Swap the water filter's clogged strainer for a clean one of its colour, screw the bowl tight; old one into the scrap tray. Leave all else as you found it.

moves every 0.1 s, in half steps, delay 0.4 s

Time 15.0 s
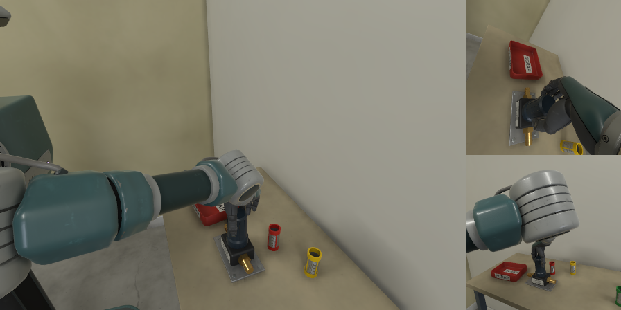C527 R501603363500600500516500599056t515511624i521582625m504582625r488582622l472585609e446531282

Rt500505500i500495500m500495500r500495500l500496500
R498500502500498500500
Rt500505500i500495500m500495500r500495500l500496500
R498500502500496500500t500504500i500495500m500495500r500495500l500496500
R498500502500492500500t500499500i500495500m500495500r500495500l500496500
R498500502500482500500t500499500i500499500m500499500r500495500l500495500
R496500499500462500500t501516498i500493499m500497499l500495500
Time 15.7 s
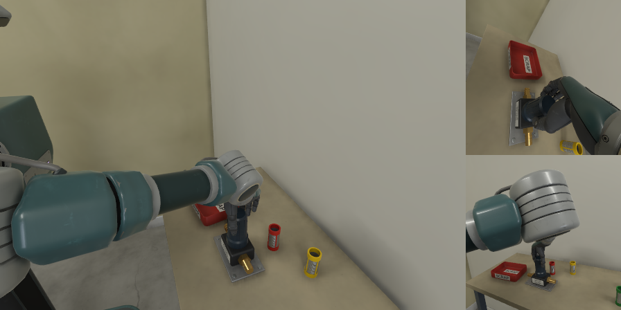C527 R501603362500600500515500599047t515515624i521577625m504577625r488577622l472580609e446531282

R496500497500440500500t502533492i500485497m500493498
R496498497500416500500t503542485i499478494m501489496
R498498500500398500500t503539486i499477494m501487496
R498498502500386500500t503540486i499474493m501484496r500498500l500497500
R498498502500384500500
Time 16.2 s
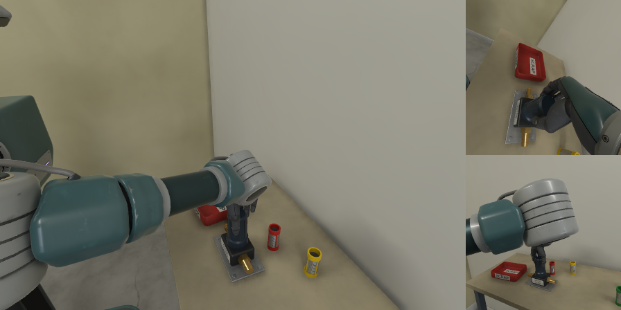C527 R501603362500600500490500599043t516518624i521576626m503576626r488571622l472573609e449535284

R498498502500384500500
R498498502498386500500
R498498502498384500500
R498498502498384500500e513498591
R498498502498384500500
